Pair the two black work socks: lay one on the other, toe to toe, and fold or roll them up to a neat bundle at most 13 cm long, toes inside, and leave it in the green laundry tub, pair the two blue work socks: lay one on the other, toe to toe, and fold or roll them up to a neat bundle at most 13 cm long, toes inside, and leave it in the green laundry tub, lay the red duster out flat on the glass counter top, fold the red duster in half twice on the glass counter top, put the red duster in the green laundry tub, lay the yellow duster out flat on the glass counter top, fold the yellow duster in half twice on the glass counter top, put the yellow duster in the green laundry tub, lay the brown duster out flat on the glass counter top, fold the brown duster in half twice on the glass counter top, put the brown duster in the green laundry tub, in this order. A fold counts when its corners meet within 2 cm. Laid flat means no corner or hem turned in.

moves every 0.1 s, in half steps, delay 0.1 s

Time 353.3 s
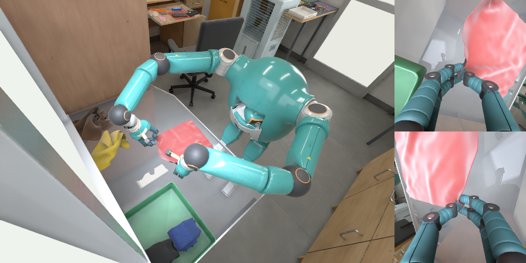C551 R471675375541588522433546441000t500497646i512506647m488502646e473617431 L504668336487594532546477586000t500503645i512499647m488498647e585622308

R483502511 L484514504501518493500
R484502510 L484514504501518493500
R484500510 L484514504501516493500
R484500510 L484516504503516492500
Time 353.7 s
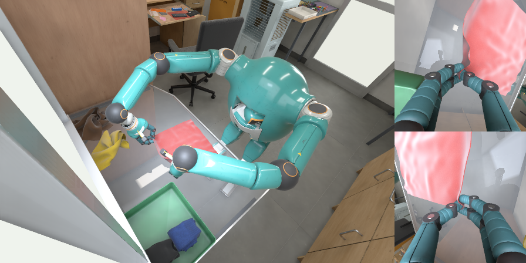C551 R468675377541588522433546441000t500497646i512506647m488502646e473617432 L501671337495594534554474580000t500503645i512498647m488498647e579623312

R484500510 L484514504501518493500
R486500511 L486514506501518493500
R486500511 L484514504501518493500
R487502510 L484514504501516493500
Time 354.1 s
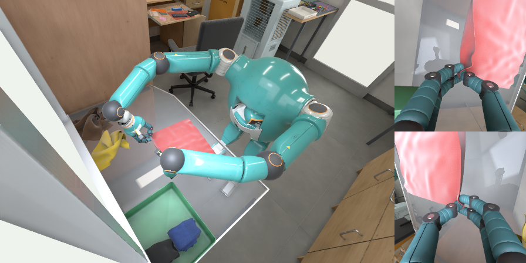C551 R464675380541588522433546441000t500497646i512506647m488502646e472617433 L498674338507593536563468571000t500503645i512498647m488498647e568624323

R492502506 L492508503
hold
L501500499500500500500
hold
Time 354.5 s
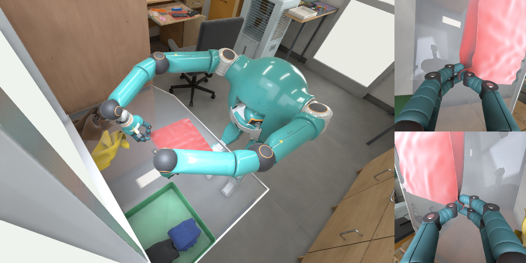C551 R463676380541588522433546441000t500497646i512506647m488502646e472618434 L497675339509593536565467568000t500503645i512498647m488498647e565624327

hold
hold
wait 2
R499498499t500523486i500481490m500484491 L499498499t500479487i500518489m500518490
R499496499t500512492i500490494m500493495 Lt500490492i500508494m500508494
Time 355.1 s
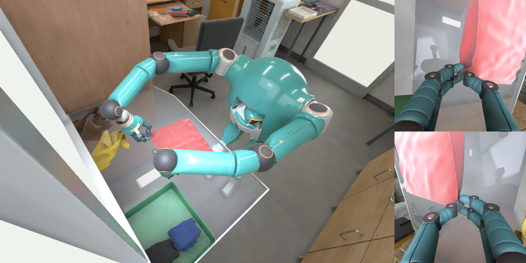C551 R463676380541588522433546441000t500497646i512506647m488502646e472618434 L497675339510593536565467568000t500503645i512498647m488498647e565624327

R499494499t500492498i500506498m500510499 L497496500t500508499i500489500m500490500
Rt500481500i500515500m500518501 L499496499t500520501i500484499m500482501
R497494500t500477501i500517501m500521502 L497492497t500522502i500480500m500483501
R496492499 L499492496t500516501i500484500m500484500
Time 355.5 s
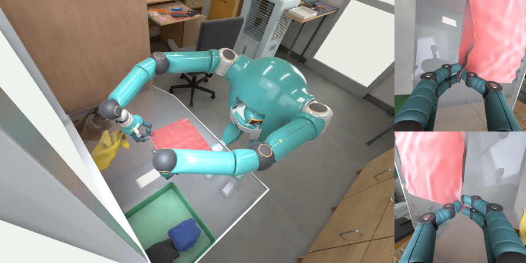C551 R463675380541588522433546441003t500490644i512511646m488510645e472617433 L496674338510593536565467568002t500510644i512491646m488491646e565623328

R496492496t500494500i500505500m500506500 L497492497t500506500i500491500m500492499
R496494496 L497492494t500501500i500497500m500496500
R494494497 L497492494
R494490497499500501500 L499490496499500501500
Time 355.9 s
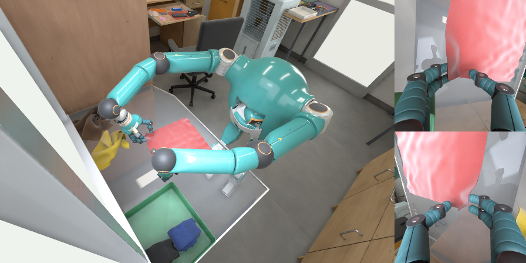C551 R462673379541588522433546441031t500475645i512523647m488523646e473617432 L496673337510593536565467568031t500525645i512477646m488477646e564622329

R497476500492500511500e493472524 L504478499492498506500
R500460506485500521500e487452555 L510462501483496511500
R506450511483502526500 L517454503479494516500
R506452511483502526500 L517454503480494517500
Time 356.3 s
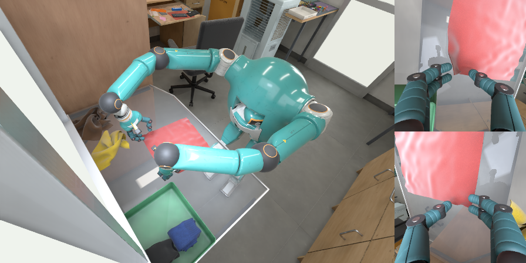C551 R461668379534592517430537439031t500475645i512523647m488523646e472611437 L496668337505595530565474571031t500525645i512477646m488477646e568619324

R503468506487500516500 L510470501489496511500
R500488500494500506500 L503490500496498504500
hold
hold
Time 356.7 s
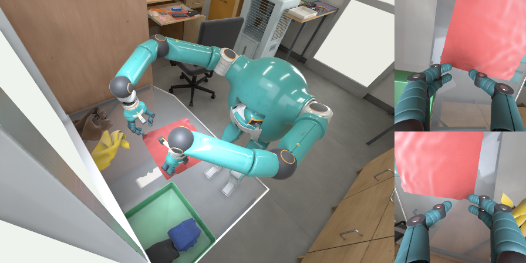C551 R462662381522597508426522437031t500475645i512523647m488523646e471606447 L498662337496598521565487575031t500525645i512477646m488477646e574615317

R514502508499500504500i500501500m500501500 L507502510497504500500i500499500
R527506518497502508500 L517506520492508500500
R537506525496504510500 L526508528489512500500
R545508528496504513500 L528510531489514500500
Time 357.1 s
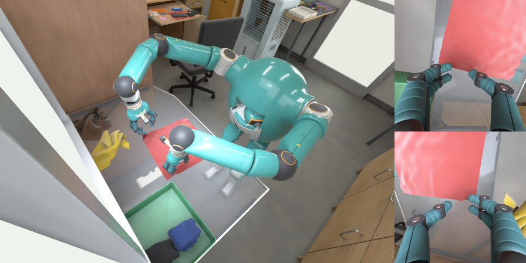C551 R464662382519598507425519437031t500475645i512524647m488524646e470605450 L500662339497598518567489574031t500525645i512476646m488477646e575615316

R551510531496504516500 L531512534486516500500e510488493
R554510534493504516500 L534512534486516500500
R551510534493504516500 L533508535486516500500
R548510531494504514500 L531512534487514499500
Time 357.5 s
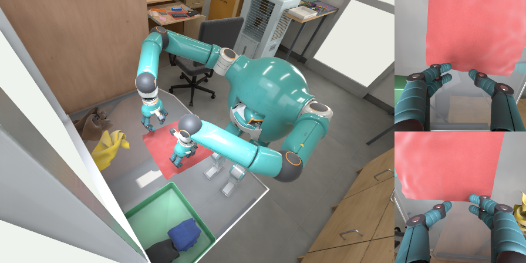C551 R476665390507600502421507439032t500475645i512524647m488524646e470603464 L507665347498600507576497565032t500525645i512476646m488477646e578613314

R541506524497504511500 L526510528489512500500
R531506520497504508500 L520506520492510500500m500499500
R517504511 L511502511
hold
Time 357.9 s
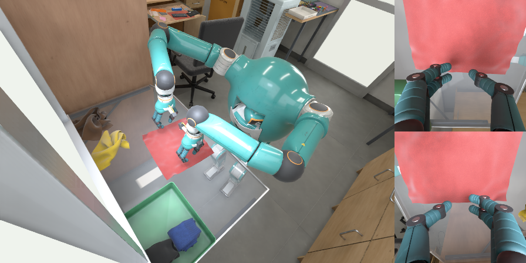C551 R483666394499600499419499441032t500475645i512524647m488524646e471602467 L512667352498600500581502559032t500525645i512476646m488476646e578612314

hold
R501500499
R501502499 L500504500
R500516500500502500500 L500518497500502500500
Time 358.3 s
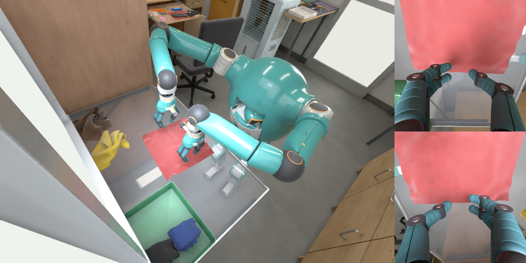C551 R484666395499600499419498442032t500475645i512524647m488524646e471602468 L512667352498600499581502559032t500525645i512476646m488476647e578612314

R497534503500504500500e499506499 L500534494500504500500
R497542503501504499500e497510497 L500542494500506500500
R499540501501504499500e497510494 L500540494
R499530501 L501528496500502500500
